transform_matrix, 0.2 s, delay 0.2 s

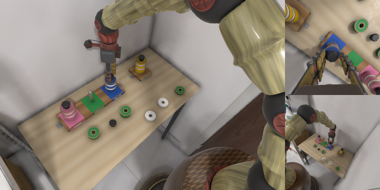R 648 215 130, 0 0 -100, -91 42 0, 42. Base. Camera 113 351 793, 48 -30 -82, -37 -92 12
matrix: -0.420 -0.907 -0.002 0.648 -0.907 0.420 -0.001 0.215 0.002 0.002 -1.000 0.130; gripper: 0.042
base: 0.000 0.000 0.000

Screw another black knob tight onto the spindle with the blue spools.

matrix: 0.072 -0.997 -0.005 0.649 -0.997 -0.072 0.005 0.214 -0.006 0.005 -1.000 0.129
